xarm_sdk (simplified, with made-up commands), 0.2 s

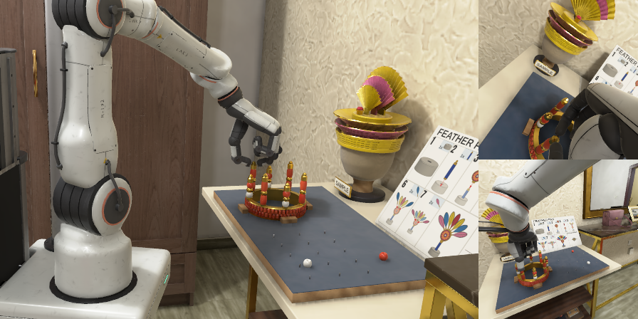R 361 401 124, 0 1 -100, 97 25 0, 6, tips 25 46 155, 26 83 157, 9 64 99, -14 59 88, -31 58 79. Camera 378 -963 527, -4 96 -27, 100 6 6
arm.set_servo_cartesian([361.2, 401.1, 124.0, -179.9, -0.5, 104.5])
arm.set_gripper_position(34)
arm.move_thumb(24.7, 46.3, 155.3)
arm.move_index(25.9, 82.7, 157.4)
arm.move_middle(9.4, 63.5, 99.1)
arm.move_ring(-14.1, 58.9, 88.0)
arm.move_little(-31.0, 58.1, 79.2)

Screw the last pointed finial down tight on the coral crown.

arm.set_servo_cartesian([361.3, 400.8, 124.3, -180.0, -0.5, 104.5])
arm.set_gripper_position(20)
arm.move_thumb(13.7, 49.3, 155.3)
arm.move_index(35.9, 80.7, 157.4)
arm.move_middle(9.4, 63.5, 98.3)
arm.move_ring(-14.2, 58.8, 88.2)
arm.move_little(-30.6, 58.2, 79.3)
